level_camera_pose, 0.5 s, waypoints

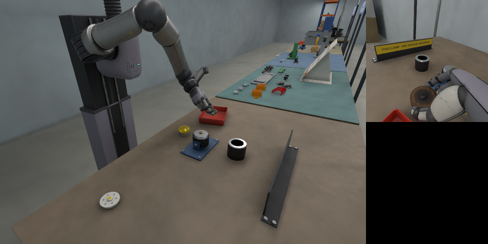R 110 314 718, 66 75 -9, -13 -1 -99, 24, tips 13 18 104, 13 73 106, 5 38 53, -9 36 47. Base. Camera 396, -1 46 89, 100 2 0
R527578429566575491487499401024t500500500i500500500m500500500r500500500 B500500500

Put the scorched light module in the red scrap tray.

R536583450562579500501500400010t501512497i501487500m500499501
